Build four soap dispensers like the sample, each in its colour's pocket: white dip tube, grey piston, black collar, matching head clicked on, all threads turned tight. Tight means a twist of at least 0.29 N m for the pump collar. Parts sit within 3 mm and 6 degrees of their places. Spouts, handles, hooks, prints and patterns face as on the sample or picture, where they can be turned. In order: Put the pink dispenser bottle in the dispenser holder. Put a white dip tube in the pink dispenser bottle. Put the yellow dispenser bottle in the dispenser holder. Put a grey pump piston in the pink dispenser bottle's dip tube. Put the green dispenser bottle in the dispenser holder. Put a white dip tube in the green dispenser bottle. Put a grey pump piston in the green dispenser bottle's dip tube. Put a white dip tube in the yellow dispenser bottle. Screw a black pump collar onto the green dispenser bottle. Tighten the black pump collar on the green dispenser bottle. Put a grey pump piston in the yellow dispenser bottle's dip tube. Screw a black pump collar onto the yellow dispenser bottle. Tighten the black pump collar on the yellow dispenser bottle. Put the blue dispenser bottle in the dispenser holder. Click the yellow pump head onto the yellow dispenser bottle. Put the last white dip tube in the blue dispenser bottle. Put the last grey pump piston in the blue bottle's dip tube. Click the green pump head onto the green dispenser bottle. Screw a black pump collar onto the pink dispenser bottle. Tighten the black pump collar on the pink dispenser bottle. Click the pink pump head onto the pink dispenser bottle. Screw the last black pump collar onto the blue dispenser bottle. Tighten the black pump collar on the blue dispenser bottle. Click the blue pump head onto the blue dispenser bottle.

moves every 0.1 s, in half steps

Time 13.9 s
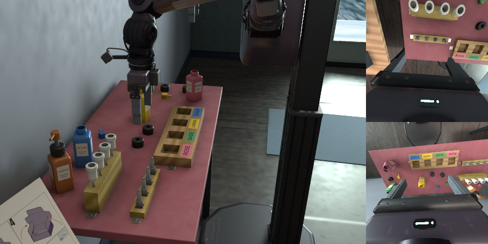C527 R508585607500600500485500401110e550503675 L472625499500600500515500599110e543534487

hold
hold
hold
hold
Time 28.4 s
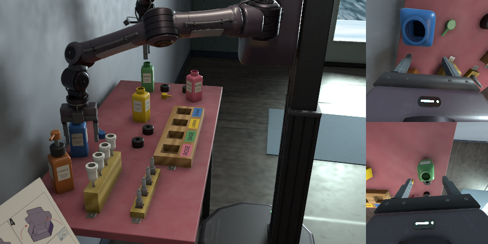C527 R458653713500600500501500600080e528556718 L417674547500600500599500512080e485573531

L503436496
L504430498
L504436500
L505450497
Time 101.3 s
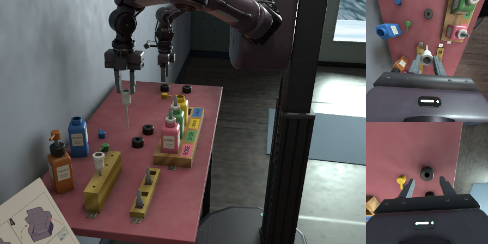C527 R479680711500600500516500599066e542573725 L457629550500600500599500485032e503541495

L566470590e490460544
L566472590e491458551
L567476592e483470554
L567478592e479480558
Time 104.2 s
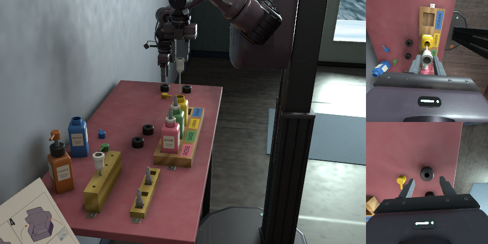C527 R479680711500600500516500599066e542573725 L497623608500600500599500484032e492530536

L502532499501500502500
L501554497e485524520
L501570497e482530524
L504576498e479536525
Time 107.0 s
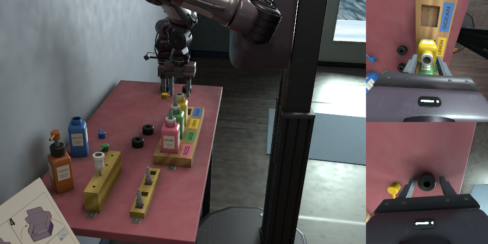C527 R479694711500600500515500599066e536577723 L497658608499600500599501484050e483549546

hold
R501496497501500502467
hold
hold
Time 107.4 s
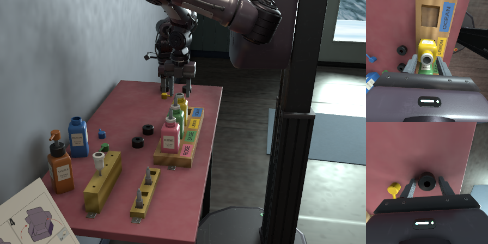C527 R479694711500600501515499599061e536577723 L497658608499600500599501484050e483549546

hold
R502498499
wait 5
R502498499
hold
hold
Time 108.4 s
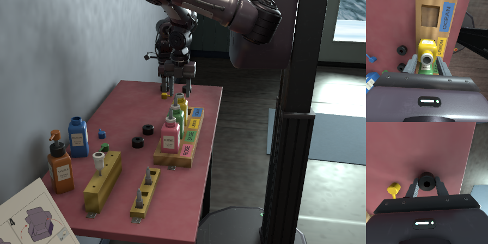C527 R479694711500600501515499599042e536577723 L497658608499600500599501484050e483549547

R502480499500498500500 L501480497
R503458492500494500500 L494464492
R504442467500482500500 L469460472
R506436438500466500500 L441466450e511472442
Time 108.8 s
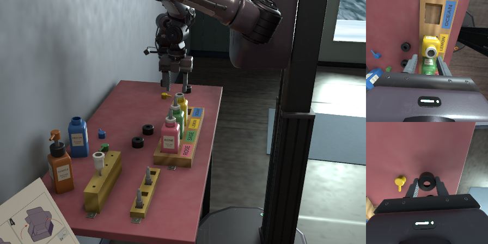C527 R479686709499600500508500600042e540575725 L494652606499600500599501484050e484545542

R506436413499452498500 L425478429
R506442400501442497500 L423490419500500500484
R507448393502434499500 L426498411
R507450393500428500500e457480485 L433502408e518496430
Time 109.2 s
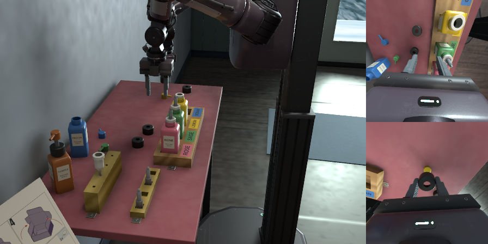C527 R480673688500600501466499594042e536573724 L477649589500600500599500484050e487542524

R510452394499422498500e446476479 L444506403e522496433
R510452394499418498500e438476471 L453508398e522514424
R508454390500414500500 L463510392e524530414
R508456390500412500500 L474514387e530542409
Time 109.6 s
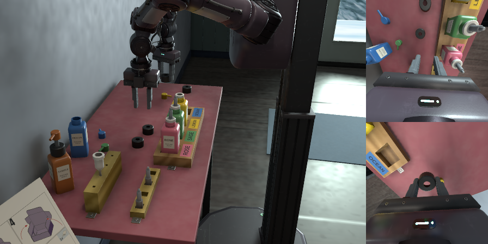C527 R482662661499600501412499548042e524567718 L465651563500600500599500484034e493545507

R508456388499410498500 L484516384e540552406
R509458388499408498500e423462434 L495518385e547548416
R510458389500410500500e424450423 L505518387e557538423
R509458392500410500500e432452415 L515518389e565540426
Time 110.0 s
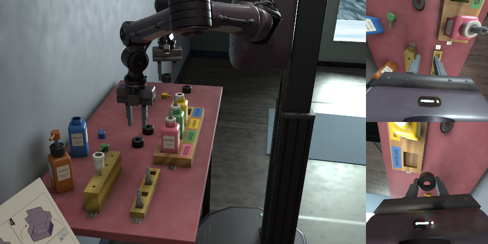C527 R484653637500600501402500480042e507558704 L464656538500600500599501484034e504555487

R508460390500412500500e440444404 L526522391e571538434
R508462390499416498500e450444398 L531528395
R508464390499420498500e459456398 L532530412e567538455
R508466390500426500500 L532530432e558544464
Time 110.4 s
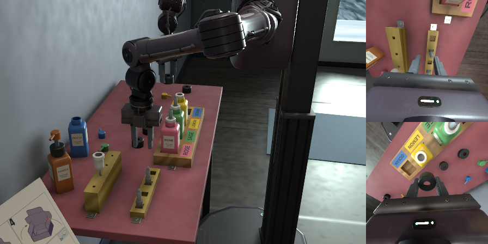C527 R486645612500600501433501426042e496547682 L470662517499600501599501484034e521563473

R507468393498432501500 L524526456e535534481
R508472395497438499500 L513520476e515518493
R508480408500450500500 L505512491
R507490424500464500500 L504508498
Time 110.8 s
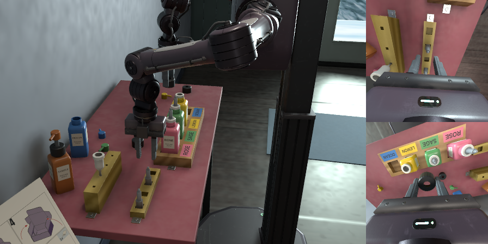C527 R487640590500600501471501404042e492542660 L473667511499600500599501484034e527569470

R506502446498478501500
R504510470498486501500 L504500503
R503510488498492501500
R504508498
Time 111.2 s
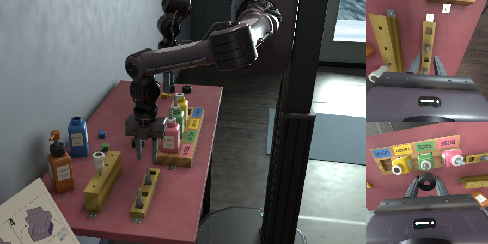C527 R487641583500600500480500402042e492543652 L473667511500600500599501484034e527569470

R503504501500498500500
hold
hold
hold
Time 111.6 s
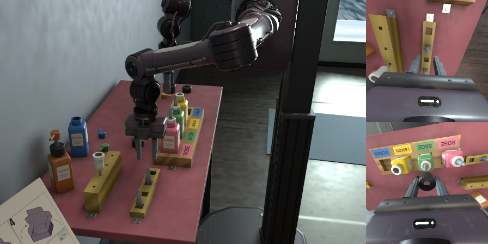C527 R487642583500600500481500402042e492543651 L473667511499600500599501484034e527569470

hold
R502500504
L502498504
R503500505 L501496506
R503500505
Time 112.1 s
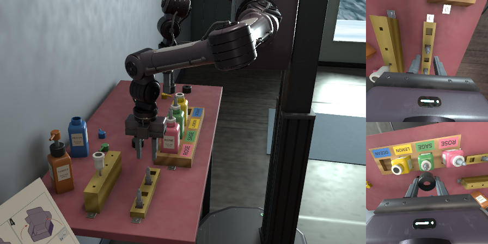C527 R487642583500600500481500402042e492543652 L473667512499600500599501484034e527569470

L502498504
L504498503
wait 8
R503498501
hold
hold
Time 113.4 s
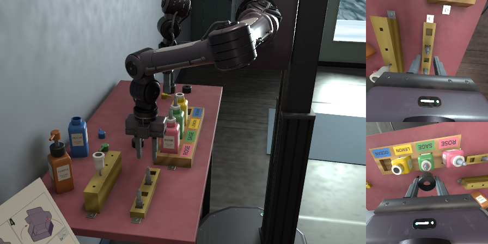C527 R487642583500600500481500402042e491543652 L473667512499600500599501484034e527569470

R505498502
R513502500
R523504498498500501500
R527506496
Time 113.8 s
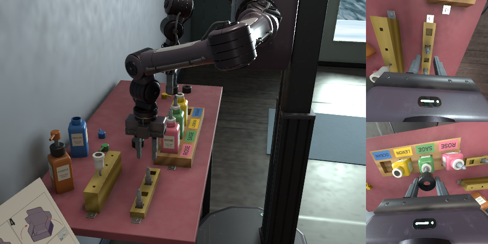C527 R490643583500600500481500402042e491543651 L473667512499600500599501484034e527569470

R525506497
R515508500
R505510502
R502518504
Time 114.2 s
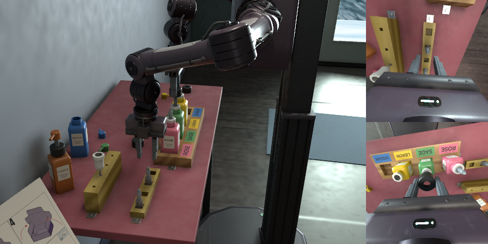C527 R493645582500600500481500402042e491544650 L473667512499600500599501484034e527569470

R504526503
R503530501
R503532501
R503534501
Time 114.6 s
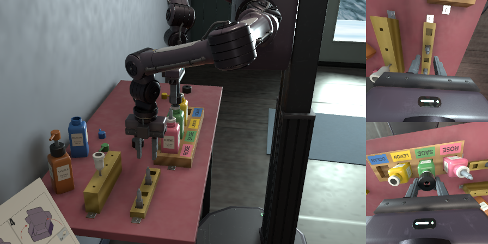C527 R493652582500600500481500402042e490548649 L473667512499600500599501484034e527569470

R501532502
R501530502
R504526503500508500500
R504516503500548500500
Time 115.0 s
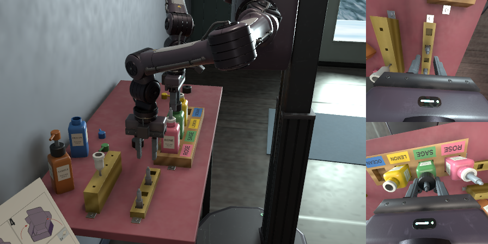C527 R493659582500600500474500404042e488552647 L473667512499600500599501484034e527569470

R504504503498590501500
R502500504500610500500
R504500503499614498500
R504500503500612500500e493528510
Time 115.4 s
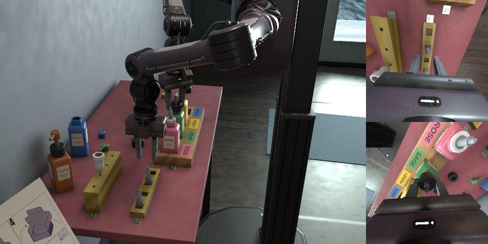C527 R493659582500600500417500445042e486560650 L473667512499600500599501484034e527569470

R504500503500612500500e498506501
R503500501500612500500e499502498
R504500500500612500500e500498496
R504500500500614500500e499502498
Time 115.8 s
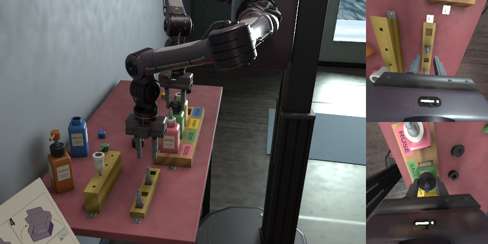C527 R493659582500600500407500537042e486561650 L473667512499600500599501484034e527569470

R503500501497614499500e501498497
R503500501497612499500e500504500
R502500499500612500500e499500498
R502500499500614500500
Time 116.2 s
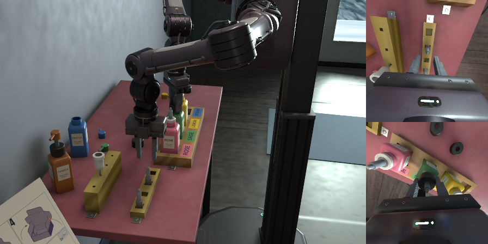C527 R493659582500600500467500594042e486560649 L473667512499600500599501484034e527568470

R502500499498614501500e499502503
R503500501498614501500e500500500
R500500500498612501500e501496497
R500500500498612501500e500502500
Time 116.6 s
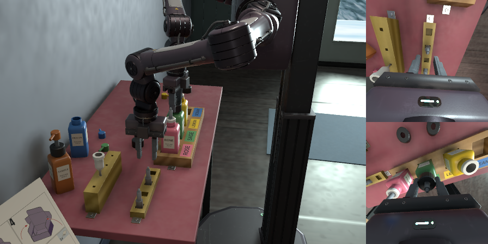C527 R493659582500600500541500591042e486561649 L473667512499600500599501484034e527568470

R500500500498612501500e500500500
R501500502498614501500e499504503
R501500502498614501500e500498500
R501500502498612501500e500504500
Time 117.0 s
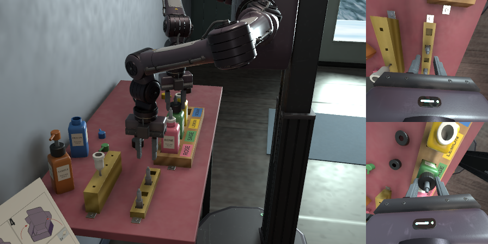C527 R493660582500600500598500518042e486561649 L473667512499600500599501484034e527568470

R501500502498612501500e501500497
R501500502500614500500e499504503
R501500502500614500500e498512501
R501500502500612500500e499508498
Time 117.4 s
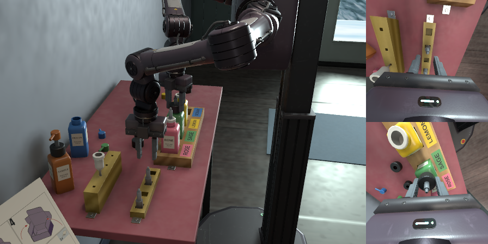C527 R493660582500600500578500437042e486562650 L473667512499600500599501484034e527568470

R502500504500604500513e499508498
R502500504501566502500
hold
R502500504500504500500
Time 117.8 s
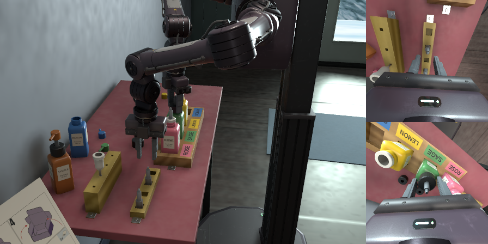C527 R493660582500600500548500412051e486563650 L473667512499600500599501484034e526568470

hold
hold
R503498501500492500500
R503498501501454502500
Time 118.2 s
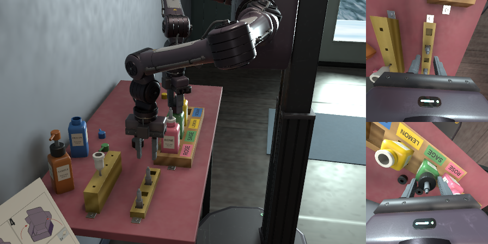C527 R493660582500600500553500415055e486563650 L473667512499600500599501484034e526568470

R503498501499414503500
R503498501500396500500e506468489
R502500504500394500500
R503498501500392500500e508466485
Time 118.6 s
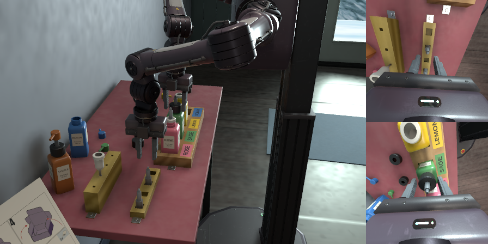C527 R493660582500600500597500477055e487557648 L473667512499600500599501484034e527568470

R503498501500392500500
R502498504500394500500
R502498504500394500500e511468482
R503500501501394502500
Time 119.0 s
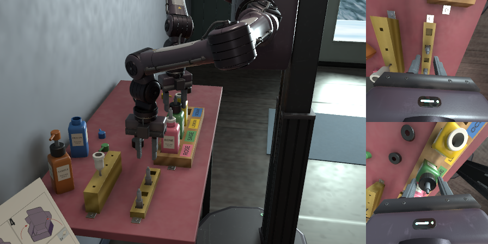C527 R493660582500600500583500556055e489550645 L473667512499600500599501484034e527568470

R503500501501392502500
R504498503500392500500e515468480
R502498504500394500500
R502498504500394500500e518468478
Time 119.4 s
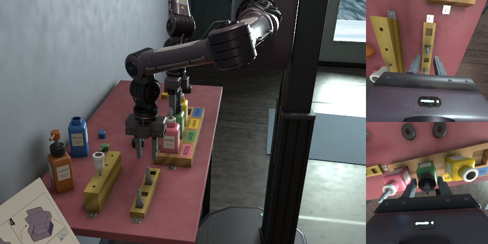C527 R493660582500600500516500599055e492543641 L473667512499600500599501484034e527568470

R503498501500392500500e511480486
R503498501500394500500
R501500502500394500500e499500498
R501500502500392500500e498504501
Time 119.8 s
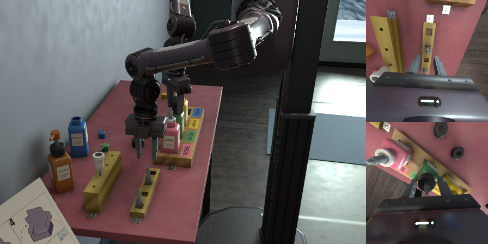C527 R493660582500600500439500579055e494539638 L473667512499600500599501484034e526568470

R503498501498394501500e500502500
R504498503500394500500e498502501
R503498501500392500500e500500496
R503500501500392500500e499502498
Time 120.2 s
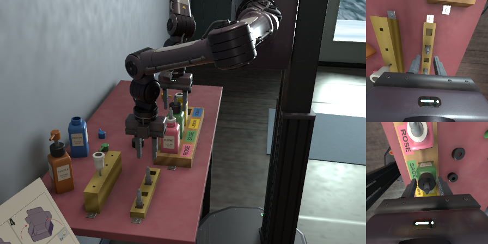C527 R493660582500600500402500520055e494539638 L473667512499600500599501484034e527568470

R503500501500394500500e496508502
R503498501500394500500e500502500
R502498504500392500500e500502500
R502500504500392500500e501500497
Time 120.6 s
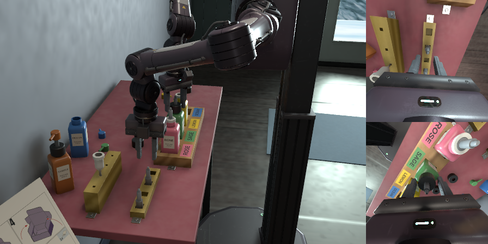C527 R493660582500600500425500434055e494540639 L473667512499600500599501484034e527569470

R503500501500394500500e498502496
R503498501500394500500
R503498501500400500478
R504498503501438502500
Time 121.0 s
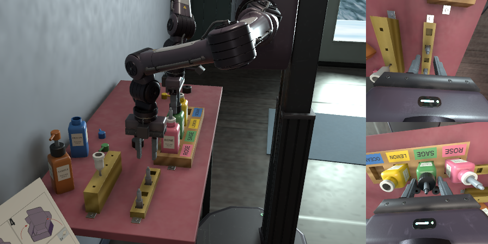C527 R493660582500600500490500401055e496537636 L473667512499600500599501484034e527568470

R504498503498478501500
hold
hold
R501500502
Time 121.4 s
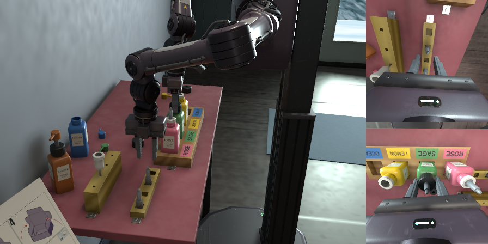C527 R493660582500600499494499400042e497536636 L473667512499600500599501484034e526568470

hold
hold
R501500502500522500500
R501500502500558500500
R501502502500584500500
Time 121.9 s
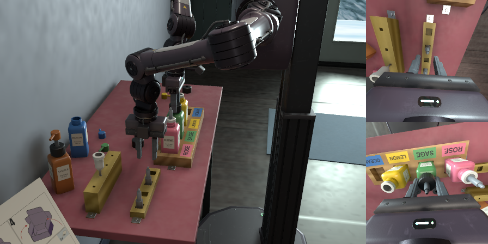C527 R493660582500600499474499403042e495538638 L473667512499600500599501484034e526568470

R502502504500592500500
R504502503500590500500
R503500501500590500500
R503500501500592500500
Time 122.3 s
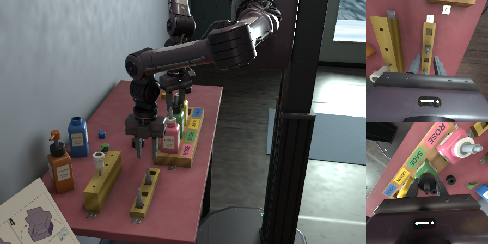C527 R493660582499600500418499442042e492544642 L473667512499600500599501484034e526568470

R501500502499592498500
R502502504499592498500
R504500503500592500500
R504500503500590500500
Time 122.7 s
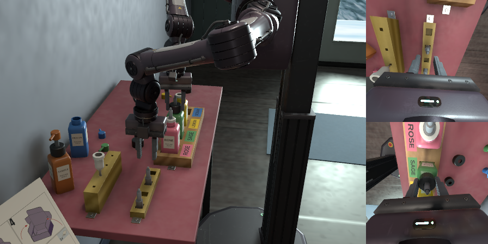C527 R493660582500600500400500500042e489551645 L473667512499600500599501484034e527568470

R503500501500590500500
R503502501499592498500
R503502501497592499500
R503500501498590501500
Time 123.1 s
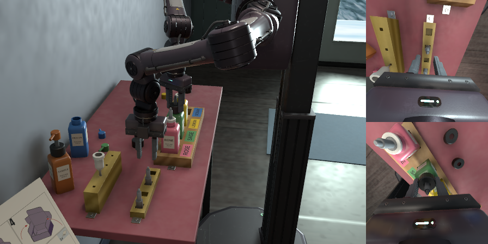C527 R493660582500600500430500571042e487558648 L473667512499600500599501484034e527568470

R503500501498590501500
R503500501497592499500
R503500501497592499500
R503500501498590501500
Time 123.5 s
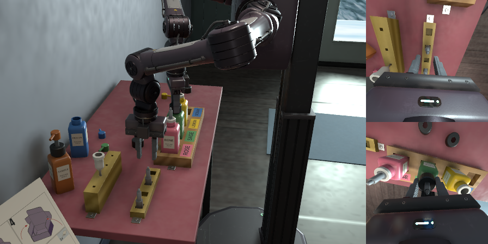C527 R493660582500600500491500600042e486564651 L473667512499600500599501484034e527568470

R503500501498590501500
R502500499498592501500
R500500500500592500500
R500500500498590501500
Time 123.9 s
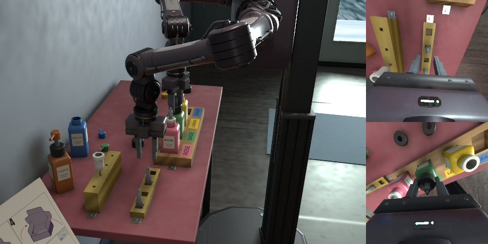C527 R493660582500600500550500587042e485570652 L473667512499600500599501484034e527568470

R501500502498590501500
R503500501498594501500
R504498503500476500500
R502498504
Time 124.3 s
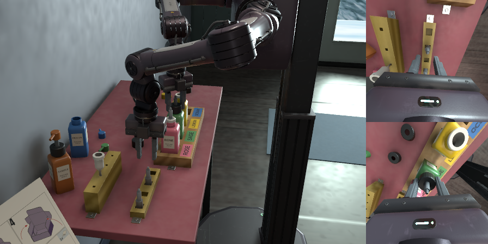C527 R493660582500600500581500558043e485573652 L473667512499600500599501484034e527568470

hold
hold
hold
R503500501500504500500e498490496
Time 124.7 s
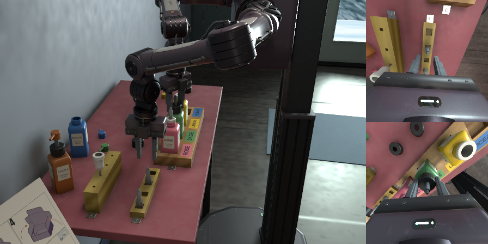C527 R493660582500600500573500568043e485573652 L473667512499600500599501484034e527568470

R503500501500510500500e498484496
R504500503500512500500e499486498
R504500503500510500500
R503500501500506500500e499492498
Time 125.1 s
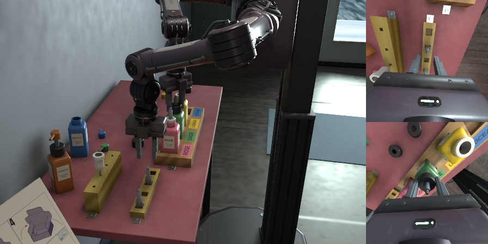C527 R493660582500600500577500563043e485570652 L473667512499600500599501484034e527568470

hold
hold
hold
R503500501500508500500
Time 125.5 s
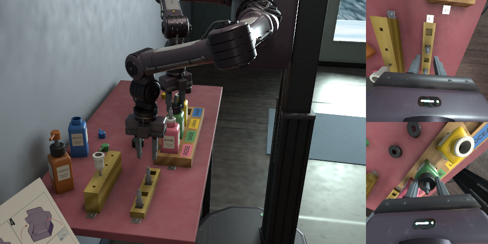C527 R493660582500600500578500562043e485569651 L473667512499600500599501484034e527568470

R503500501500512500500e500492496
R504500503500510500500
hold
hold
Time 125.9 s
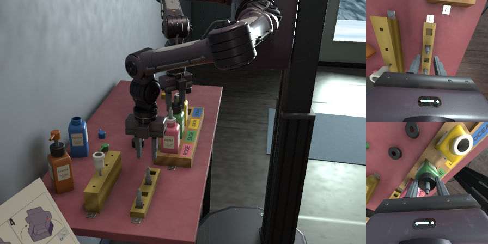C527 R493660582500600500581500559043e485568651 L473667512499600500599501484034e527568470

hold
R501500502500506500500e500494500
R501500502500508500500e500488500
Re500492496
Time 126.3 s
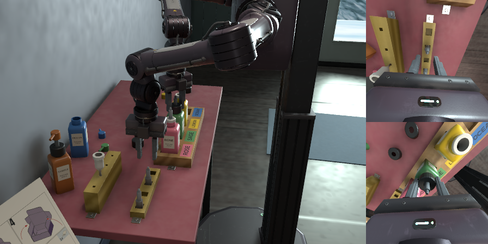C527 R493660582500600500582500558043e486566651 L473667512499600500599501484034e527569470

hold
hold
hold
R504500503500504500518 L503514501
